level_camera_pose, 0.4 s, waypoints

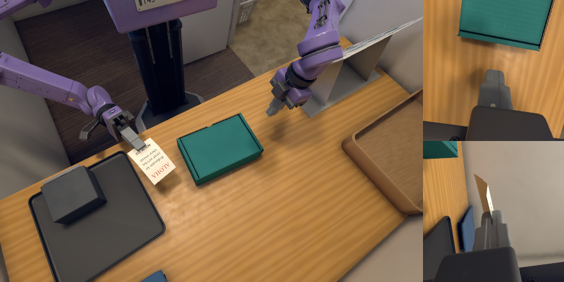R -159 580 249, 72 -3 -69, 7 -99 11, 0. L 213 537 352, -18 98 -9, -45 0 89, 0. Base. Camera 713, 6 90 42, 100 -7 0
R460645312572497431507401511000 L553634338482598491455500589000 B500500500

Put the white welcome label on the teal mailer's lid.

R502644330554504416505400498000
